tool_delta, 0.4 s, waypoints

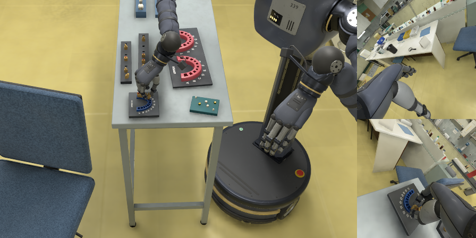R -77 1129 1109, -1 100 -2, -82 -2 -57, 3, tips 15 33 124, 16 59 125, 6 44 68, -10 41 61, -21 40 56. L 287 844 701, 0 100 0, 73 0 69, 96, tips 15 12 123, 21 -106 124, 4 -106 125, -13 -107 122, -28 -104 102. Base. Camera 1178, 2 75 66, 100 -3 0

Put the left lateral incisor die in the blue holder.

R500500502500500500497t501504499i501496499m500500500r500500499l500500500 B500500500
